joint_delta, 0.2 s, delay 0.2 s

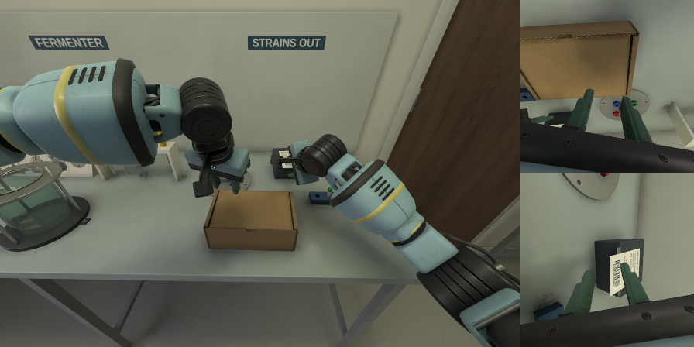R joints 91 16 -48 81 29 -71 116, 736 -95 923, 74 19 -65, 61 23 76, 38. L joints 139 24 -99 97 88 -80 55, 571 79 984, 34 -1 -94, 29 95 10, 39. Torso joints 359. Base. Head 0 36. Camera 218 0 1276, 81 0 -59, 0 -100 0

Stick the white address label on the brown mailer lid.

R472467504499329497663499 L496518505502474504648500 B500500500
